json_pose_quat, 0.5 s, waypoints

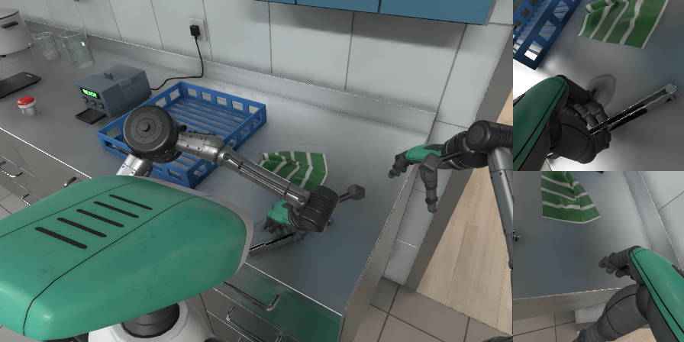R 633 -228 124, 0 0 -100, 57 82 0, 96, tips 15 -12 123, 21 106 124, 4 106 126, -13 107 122, -28 104 102. L 469 -29 21, 0 1 -100, -50 -86 0, 9, tips 15 -34 123, 21 -57 124, 4 -59 124, -12 -67 121, -28 -57 109. Camera 34 -266 652, 60 45 -66, 55 -83 -7
{"right": {"position": [0.633, -0.228, 0.124], "rotation": [0.000, -0.298, -0.955, 0.002], "gripper": 0.096, "thumb": [0.015, -0.012, 0.123], "index": [0.021, 0.106, 0.124], "middle": [0.004, 0.106, 0.126], "ring": [-0.013, 0.107, 0.122], "little": [-0.028, 0.104, 0.102]}, "left": {"position": [0.469, -0.029, 0.021], "rotation": [0.002, -0.966, 0.260, 0.003], "gripper": 0.009, "thumb": [0.015, -0.034, 0.123], "index": [0.021, -0.057, 0.124], "middle": [0.004, -0.059, 0.124], "ring": [-0.012, -0.067, 0.121], "little": [-0.028, -0.057, 0.109]}}

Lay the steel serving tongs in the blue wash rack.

{"left": {"position": [0.469, -0.028, 0.076], "gripper": 0.000, "thumb": [0.016, -0.042, 0.121], "index": [0.021, -0.050, 0.122], "middle": [0.004, -0.056, 0.123], "little": [-0.028, -0.056, 0.109]}}
